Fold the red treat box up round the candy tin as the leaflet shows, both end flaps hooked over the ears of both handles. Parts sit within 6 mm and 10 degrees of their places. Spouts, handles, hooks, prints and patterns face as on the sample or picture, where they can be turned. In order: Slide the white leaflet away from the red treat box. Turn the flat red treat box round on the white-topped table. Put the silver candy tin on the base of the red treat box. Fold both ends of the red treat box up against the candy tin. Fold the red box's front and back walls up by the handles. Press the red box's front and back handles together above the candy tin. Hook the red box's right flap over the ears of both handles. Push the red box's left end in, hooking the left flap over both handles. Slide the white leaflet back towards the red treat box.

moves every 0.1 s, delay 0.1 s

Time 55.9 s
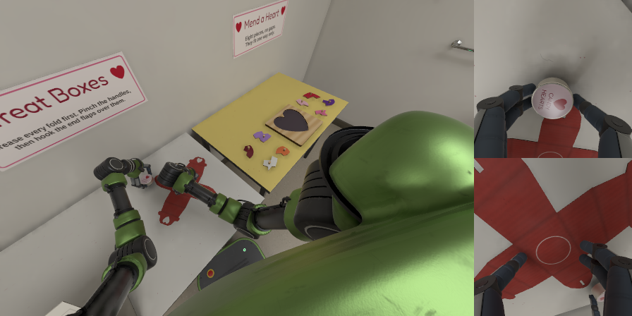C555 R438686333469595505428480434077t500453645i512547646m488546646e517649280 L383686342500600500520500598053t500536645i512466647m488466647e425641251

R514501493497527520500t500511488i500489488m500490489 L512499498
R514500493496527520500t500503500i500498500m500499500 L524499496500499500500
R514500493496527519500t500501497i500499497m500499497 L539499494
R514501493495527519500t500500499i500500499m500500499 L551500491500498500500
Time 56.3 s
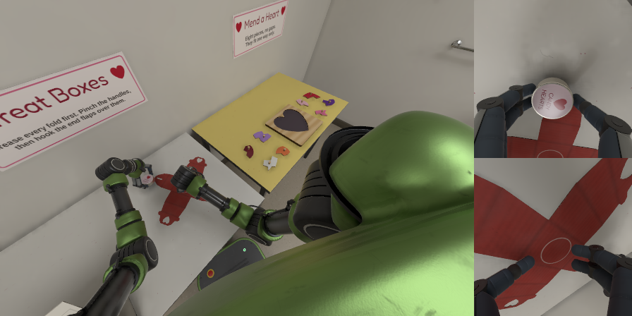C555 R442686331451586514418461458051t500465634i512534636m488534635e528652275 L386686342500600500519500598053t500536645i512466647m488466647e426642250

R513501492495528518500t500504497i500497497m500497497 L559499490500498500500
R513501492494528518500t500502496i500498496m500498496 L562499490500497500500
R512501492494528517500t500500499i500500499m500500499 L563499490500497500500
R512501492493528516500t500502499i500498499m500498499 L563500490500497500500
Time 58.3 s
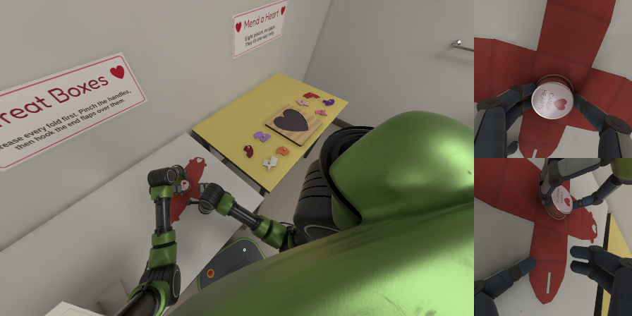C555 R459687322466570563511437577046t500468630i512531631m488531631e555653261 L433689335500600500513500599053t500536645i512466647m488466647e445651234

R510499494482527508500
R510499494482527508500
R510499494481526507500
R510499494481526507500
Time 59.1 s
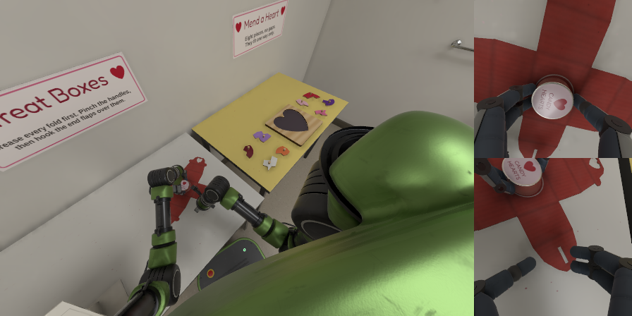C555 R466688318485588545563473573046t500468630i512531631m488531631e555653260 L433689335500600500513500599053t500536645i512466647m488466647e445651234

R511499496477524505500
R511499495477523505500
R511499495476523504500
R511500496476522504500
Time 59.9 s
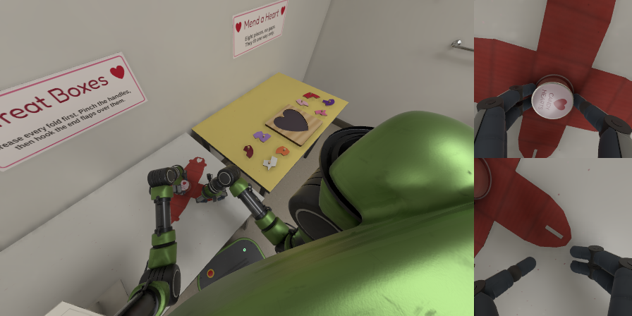C555 R473688315488599501594511534046t500468630i512531631m488531631e552653258 L433689335500600500513500599053t500536645i512466647m488466647e445651234

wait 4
R500500499
R499500499
hold
hold
R500500499
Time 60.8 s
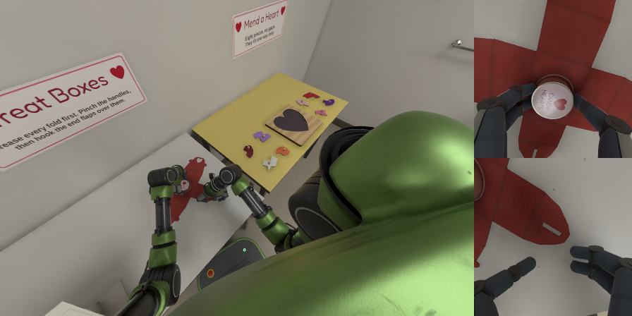C555 R473688314487599496595514529046t500468630i512531631m488531631e552653258 L433689335500600500513500599053t500536645i512466647m488466647e445651234

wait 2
Lt500495500i500504499m500505499
Lt500503502i500493503m500495502
Lt500519504i500482503m500477503
Lt500535501i500466501m500469502
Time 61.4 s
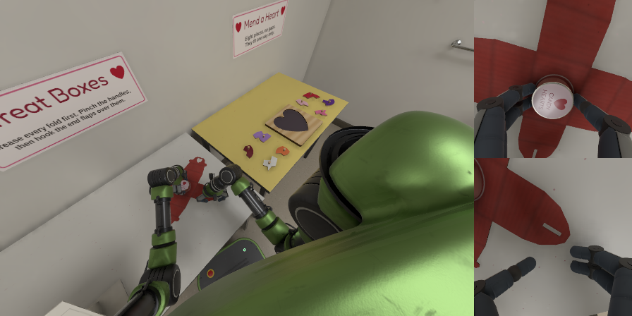C555 R473688314487599496595514529046t500468630i512531631m488531631e552653258 L433689335500600500513500599058t500538647i512463648m488463648e445651234

Lt500531499i500467498m500468498
Lt500519497m500480497
Lt500510497m500489497
hold
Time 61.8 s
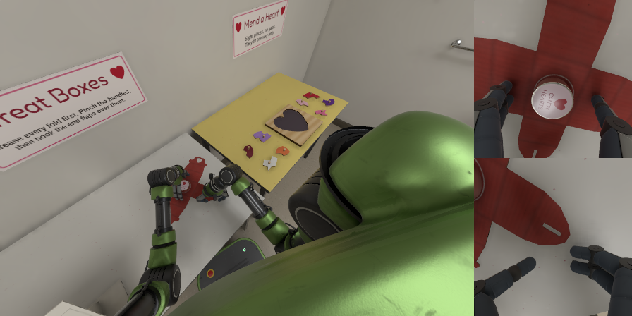C555 R473688314487599496595514529046t500468630i512531631m488531631e552653258 L433689335500600500513500599123t500570647i512429648m488431648e445651234

hold
R500500499 L500488499t500492500i500507500m500508500
R500501499500501500500 L499476500t500488500i500511500m500512500
L494467503498504500500t500489499i500510499m500511499
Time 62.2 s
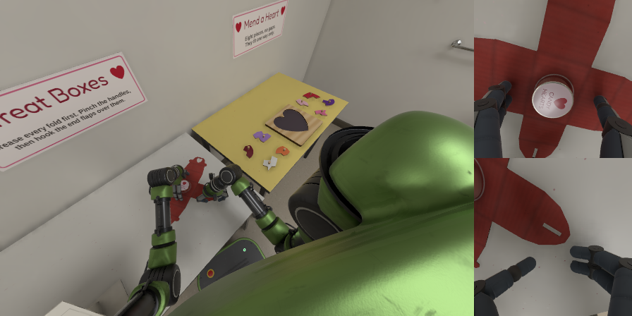C555 R473688314487599496595514529046t500468630i512531631m488531631e552653258 L433688335500600500513500599122t500570646i512431648m488431647e445651234

R500501499 L487467507497510500500t500490499i500509499m500510499
L476476513495518499500t500489500i500510500m500511500
L467486518495524499500t500488500i500511500m500512500
L461494520497529498500t500488500i500511500m500512500
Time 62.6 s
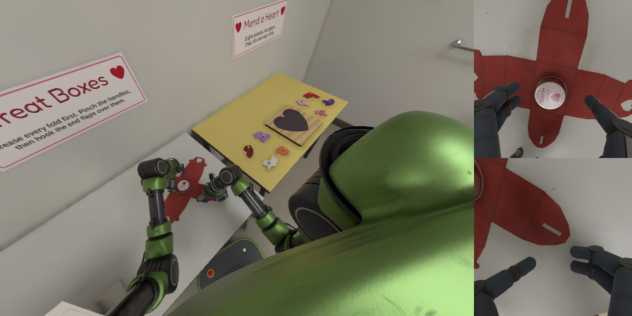C555 R473688314487599496595514529046t500468630i512531631m488531631e552653258 L429679337500600498522502598099t500558645i512442647m488444646e443649240

L458497521499531497500t500488497i500511499m500512496
L458498521503531495500t500488491i500511494m500512490
L458498521506531494500t500487486i500512489m500514485
L458499520509530493500t500489487i500513485
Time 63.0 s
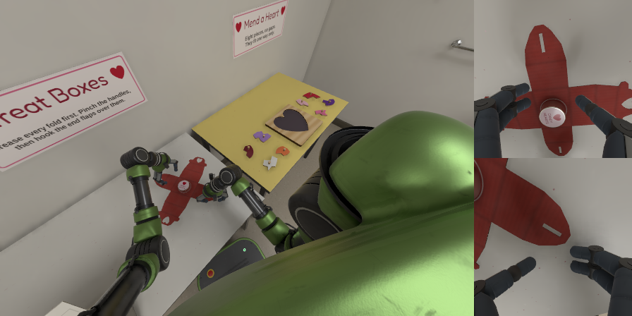C555 R473688314487599496595514529046t500468630i512531631m488531631e553653257 L415678344502600495556503583064t500541640i512459644m488462640e435643252

L458501520512528493500t500494499i500505499m500503500
L458508520511522494500t500499497i500501497m500501498
L458517520509515496500t500497498i500501499m500502498
L459525521506509498500t500489494i500509495m500509495
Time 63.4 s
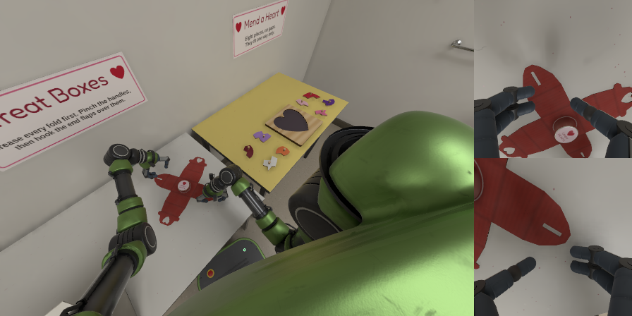C555 R473688314487599496595514529046t500468630i512531631m488531631e553653257 L402679351510599505577490563049t500533633i512467636m488468633e424636260

R500501499 L463530519t500500498i500501496m500500498
R500507499 L475530513i500500497
R499514499 L488527505
R499515500 L498520500
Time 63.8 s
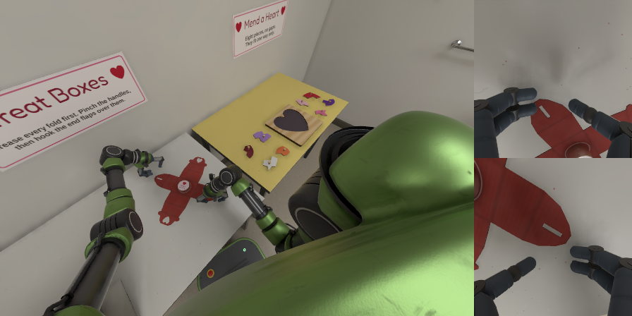C555 R473689314487599496595514529046t500468630i512531631m488531631e553653257 L391688357512599508580486558042t500530629i512470631m488471630e415626268

R499513500 L501513498
L502508499
R500504499
L501502499
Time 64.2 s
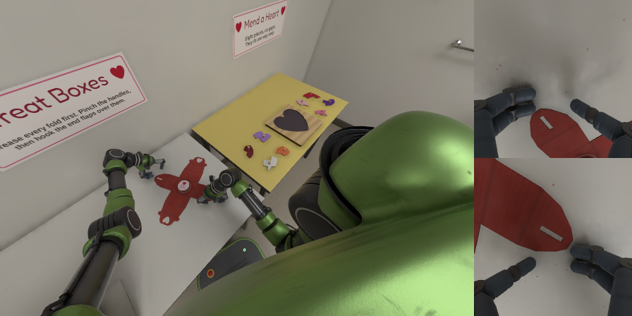C555 R473694314487599496595514529046t500468630i512531631m488531631e553653257 L390694357511599508580486558046t500532630i512469631m488469630e414624270

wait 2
R499501500 L502500498
L504501498
R497501501 L505501498m500499501
R497501501 L506500498
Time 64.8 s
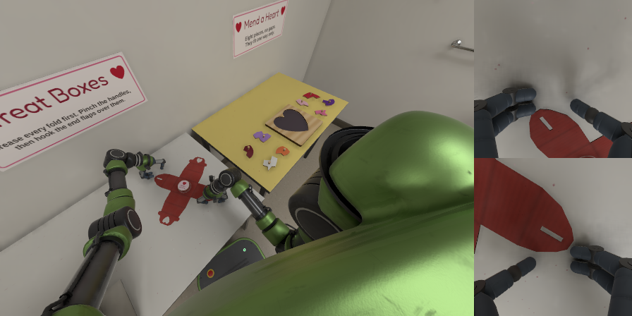C555 R472694314487599496595514529046t500468630i512531631m488531631e553653257 L391694357511599508580486558046t500532630i512469630m488470630e414624270

R497497501 L505496498
R498494501 L504493498i500499501
R501494499 L500494500
R504498498i500499500 L496497500
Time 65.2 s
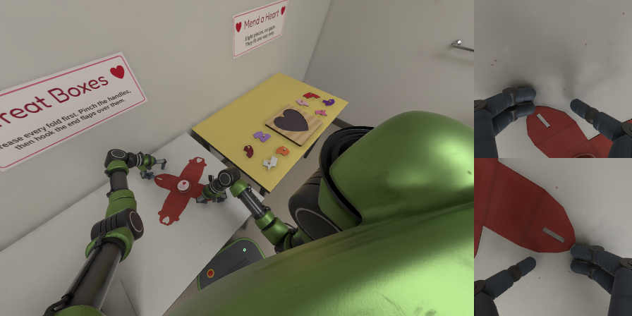C555 R472693315487599496595514529046t500468630i512532631m488531631e552654258 L392693357511599508581487558047t500532630i512469631m488468631e415626268

R505503497i500498499 L496502500
R504505498 L497504500
R501504500 L501504500i500500499
R498502501 L502502499
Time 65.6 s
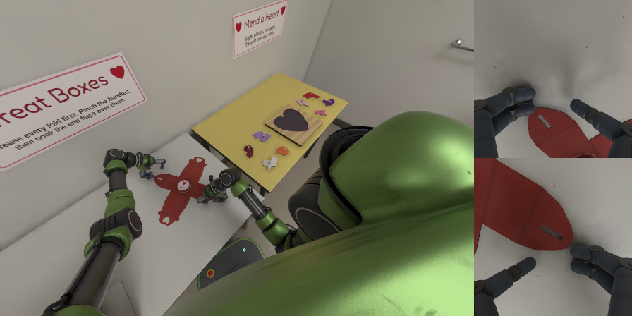C555 R473693314487599496595514529046t500468630i512531631m488531631e553653257 L391693357511599508580486558047t500532630i512469631m488468631e414625269

R497501501 L504501498
R497500500 L504500498
R498497500 L504497498
R498493500 L503492498
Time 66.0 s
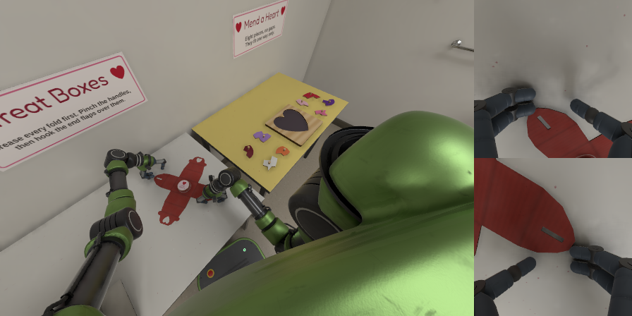C555 R472694315487599496595514529045t500468630i512531630m488531630e552653258 L392694357511599508580487558046t500532630i512469630m488469630e415625269

R498488500 L503488498
R498486500 L503485498
R499489499 L503489498
Lm500501499
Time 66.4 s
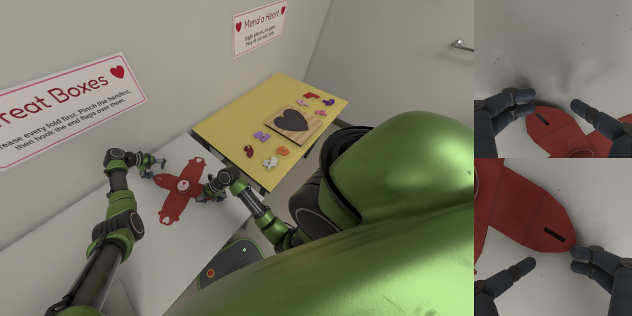C555 R471692315487599496595514529046t500468630i512531630m488531631e552654258 L392692357511599508580486558047t500532630i512469630m488468631e416627268

hold
R500499500 Lm500502499
hold
hold
R498492500500499502500 L503491498501499498500
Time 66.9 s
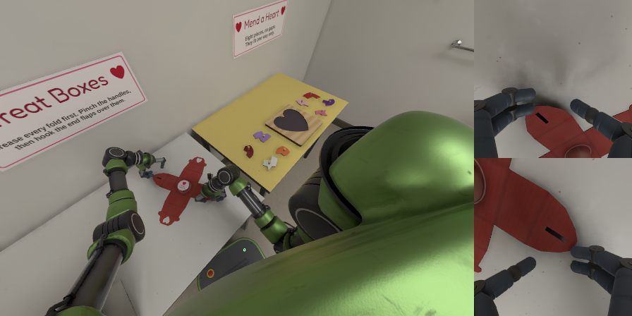C555 R471689315487599496595514529046t500468630i512532630m488531631e552654259 L393690356511599508581486558047t500532630i512469630m488468631e416627267

R495484501499499504500i500499501 L506483496503499496500m500502499
R491475503498499508500 L510474495505499493500m500503499
R487469504497500512500i500497500 L514469493507500490500
R484466505496500515500 L517467493509500488500m500503500
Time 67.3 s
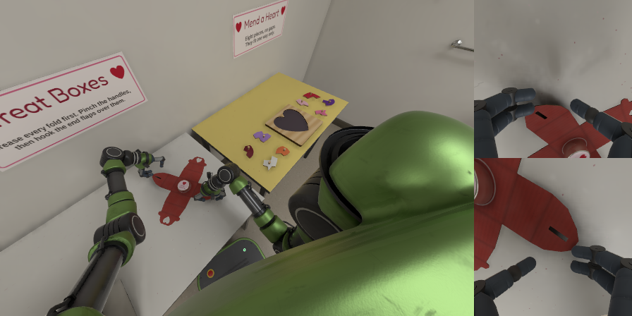C555 R470686315483598495594517529047t500468630i512533632m488531631e551654259 L394685356514598511580482558047t500532630i512469630m488468630e417629266

R482465506495500517500i500496499 L519466492510500486500
R480465507494499519500i500497499 L521466491511500484500
R479467508494499520500 L523467489512500483500
R477470509493500521500 L525469489513500482500
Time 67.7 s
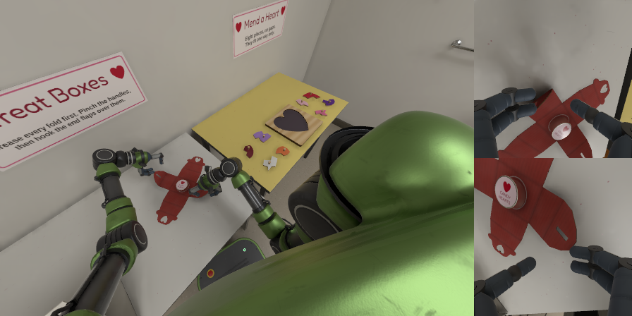C555 R464675317466594490590535528045t500468630i512530631m488531631e548654262 L400675354528594521576465555046t500532630i512469630m488471630e418634260

R475473510493500522500 L527473488514500481500m500499500
R473477510493500522500 L529477487514500481500
R471481511493500522500i500500499 L530481486514500481500
R471485511494500521500i500501500 L531485486513500482500m500499500
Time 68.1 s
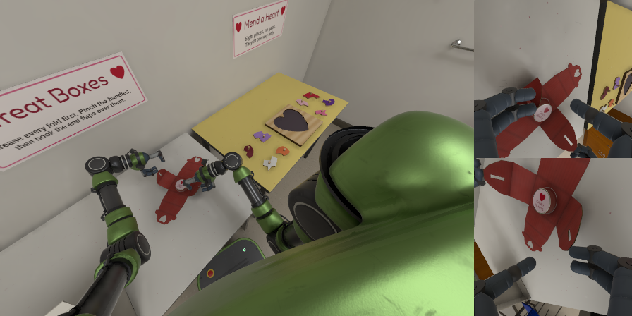C555 R456666320448584484580554525045t500468630i512529630m488531631e546654265 L407666351544584532568446549046t500532630i512469630m488470630e420639253

R471489511495500519500 L530489486511500484500
R473492510496500516500 L529492487509500487500
R475495509496500513500 L526495489508500489500
R480497507497500509500 L522497491506500492500
